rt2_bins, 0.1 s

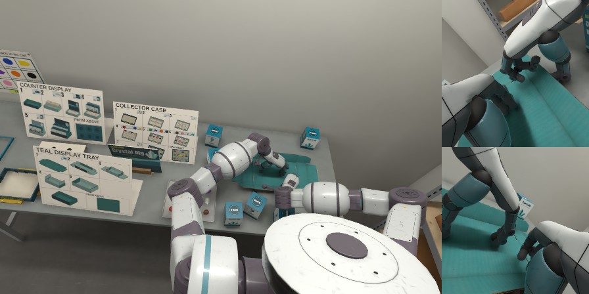R 588 -194 22, 21 -13 -97, 80 -55 25, 33, tips 22 21 137, 24 94 138, 8 54 93. L 675 -120 22, 1 -1 -100, 0 100 -1, 87, tips 21 -4 153, 30 -111 154, 6 -112 154. Base. Camera -90 224 1269, 58 -4 -81, 6 -99 9

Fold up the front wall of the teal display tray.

0 132 128 132 130 130 127 186 128 128 128 128 128 128 128 128 128 128 128 128 128 128 128 66 128 128 128 128 128 129 128 128 128 128 128 128
